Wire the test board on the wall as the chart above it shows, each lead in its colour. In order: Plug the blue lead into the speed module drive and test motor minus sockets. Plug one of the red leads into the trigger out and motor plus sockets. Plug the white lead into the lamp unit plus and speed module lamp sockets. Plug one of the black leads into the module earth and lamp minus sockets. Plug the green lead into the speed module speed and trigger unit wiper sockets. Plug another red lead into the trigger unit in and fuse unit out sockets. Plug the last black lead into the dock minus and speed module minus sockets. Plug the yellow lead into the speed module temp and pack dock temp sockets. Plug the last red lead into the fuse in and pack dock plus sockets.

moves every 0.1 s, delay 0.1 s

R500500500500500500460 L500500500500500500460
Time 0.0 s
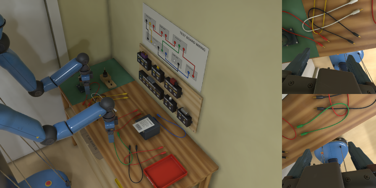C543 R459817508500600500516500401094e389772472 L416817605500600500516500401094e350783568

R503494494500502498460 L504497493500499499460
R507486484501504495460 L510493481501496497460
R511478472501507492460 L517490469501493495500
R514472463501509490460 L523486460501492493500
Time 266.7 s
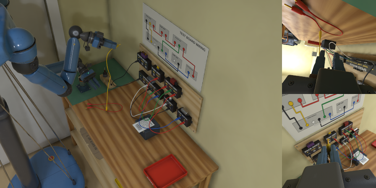C543 R467734602591541504505500400010e392775558 L431832622564548440569500573023e327787616

L500499499
hold
L500500499
hold
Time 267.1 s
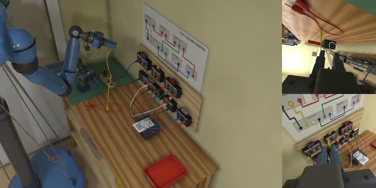C543 R467734602591541504505500400010e392775558 L431831622564548440569500573023e327787616

hold
hold
L504508492501504501515
L509517484502508502500
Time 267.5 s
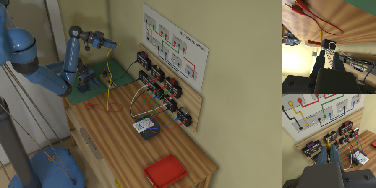C543 R467734602591541504505500400010e392775558 L431832621563549439569500572023e327787616

L513526477502512503500
L515531473503514503500
L517528471503512502500
L516523472503509502500
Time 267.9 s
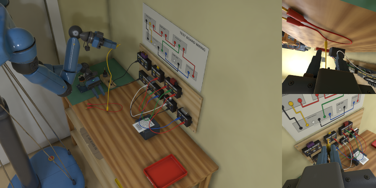C543 R467734602591541504504500400010e392775558 L436842612551552432580500560038e338785620

L515516474502506501500
L514510476
L512506480
L510504484
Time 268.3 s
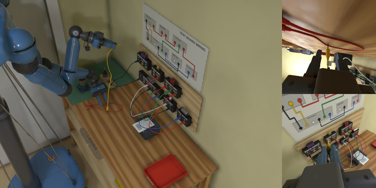C543 R467734602591541504504500400010e392775558 L443850599543555429585500552038e350780620

L508503488
L505502492
L502501496
hold
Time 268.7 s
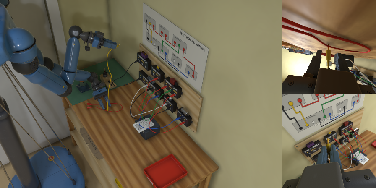C543 R467734602591541504505500400010e392775558 L446852594544555429585500552038e354779619

hold
L500499500500500500463
L500500500
hold
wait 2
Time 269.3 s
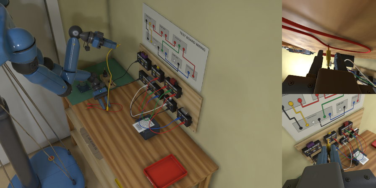C543 R467734602591541504505500400010e392775558 L446852594544555429585500552031e354779619

hold
L500498500
L500487500
L500475500
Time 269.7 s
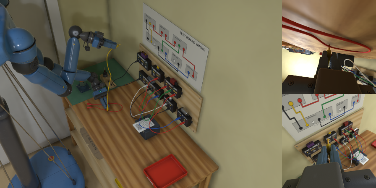C543 R467734602591541504505500400010e392775558 L446851594544555429585500552010e354779619

L499464501501501500500
L498455502502501501500
L497456508504503503500
L497462514507505505500
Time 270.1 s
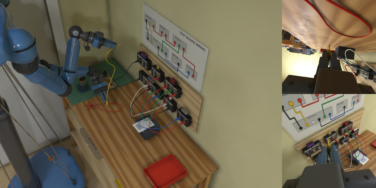C543 R467734602591541504505500400010e392775558 L446839595543556429586500552010e346782617

L497475520511507507500
L496488524514508508500
L495495525515509507500
R500502500 L494497526516509507500
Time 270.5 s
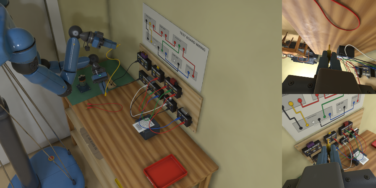C543 R467734602591541504505500400010e392775558 L444825602533568435589500545010e349781618

R498513500500498502500 L494497526516508507500
R497526500500495504500 L495497526516508506500
R496540500499493507500 L495497526516509505500
R495551500499492509500 L495497526516509505500
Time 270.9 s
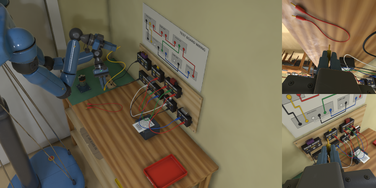C543 R466740603590544507508500400010e391777555 L442824615516586452595500532010e356777620

R494555500499491509500 L496497526516508505500
R494555500498491509500 L496497526517508504500
R494555500498491509500 L496496527517508503500
R494555500498491509500 L496495527517508503500
